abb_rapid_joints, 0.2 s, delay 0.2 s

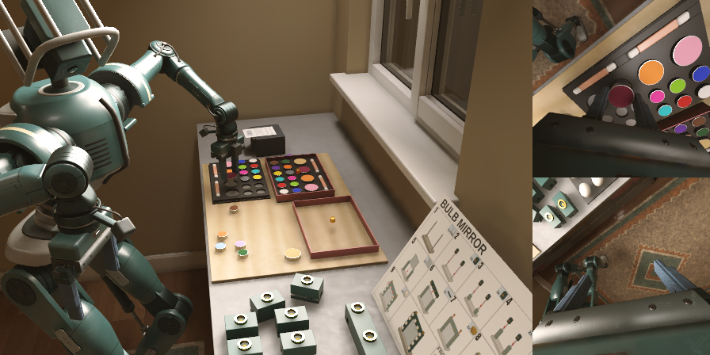R joints 26 100 -6 111 -74 105 -159, 322 -451 319, 0 0 -100, 0 -100 0, 110. L joints 50 97 -78 123 -102 64 3, 280 428 59, -1 0 -100, 44 90 0, 43. Torso joints 372. Base. Camera 754 -1053 878, -20 86 -48, 98 21 -3
T_ROB_R: MoveAbsJ [26.0,99.9,-5.9,111.2,-73.8,105.3,-159.4], vmax, fine, tool0;
T_ROB_R: g_MoveTo 110.0;
T_ROB_L: MoveAbsJ [49.6,97.2,-78.0,122.7,-102.0,64.2,2.8], vmax, fine, tool0;
T_ROB_L: g_MoveTo 42.6;
Set_torso [372.3];
Set_base [0.0,0.0,0.0];

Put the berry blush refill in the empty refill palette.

T_ROB_L: MoveAbsJ [49.3,96.9,-78.3,122.6,-102.5,63.8,3.1], vmax, fine, tool0;
T_ROB_L: g_MoveTo 40.6;
Set_base [-0.1,0.1,0.0];
